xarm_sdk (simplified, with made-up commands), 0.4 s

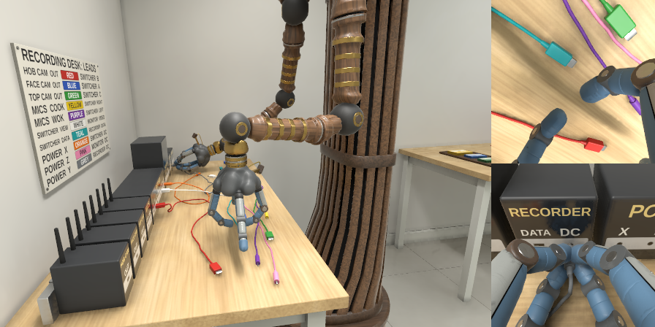R 677 -399 51, 94 -3 -34, -25 -70 -66, 6, tips 0 -14 178, 9 -2 179, 0 12 180, -19 0 178. L 451 407 55, 0 0 -100, -100 4 0, 28, tips 0 24 163, 146 0 158, 0 -24 162, -143 0 160. Base. Camera 535 1170 436, -14 -96 -25, -99 15 -3
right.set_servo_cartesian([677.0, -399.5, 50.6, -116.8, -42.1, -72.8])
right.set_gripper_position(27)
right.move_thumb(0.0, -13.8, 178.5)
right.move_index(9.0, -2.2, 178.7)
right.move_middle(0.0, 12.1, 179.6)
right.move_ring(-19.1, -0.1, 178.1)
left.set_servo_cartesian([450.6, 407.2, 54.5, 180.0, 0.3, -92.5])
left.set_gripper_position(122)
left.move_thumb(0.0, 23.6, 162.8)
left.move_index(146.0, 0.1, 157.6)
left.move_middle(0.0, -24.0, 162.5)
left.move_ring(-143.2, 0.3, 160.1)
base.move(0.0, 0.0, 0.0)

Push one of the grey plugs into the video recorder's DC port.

right.set_servo_cartesian([679.3, -399.7, 48.8, -121.0, -41.0, -70.4])
right.set_gripper_position(0)
right.move_thumb(0.0, -6.7, 174.4)
right.move_index(-0.9, -0.1, 172.7)
right.move_middle(0.1, -1.9, 171.6)
right.move_ring(-9.9, 0.7, 173.7)
left.set_servo_cartesian([450.3, 407.2, 54.7, 180.0, 0.3, -92.5])
left.move_thumb(0.0, 24.2, 163.4)
left.move_index(146.1, 0.1, 157.8)
left.move_middle(0.0, -23.9, 162.6)
left.move_ring(-146.7, 0.3, 156.7)
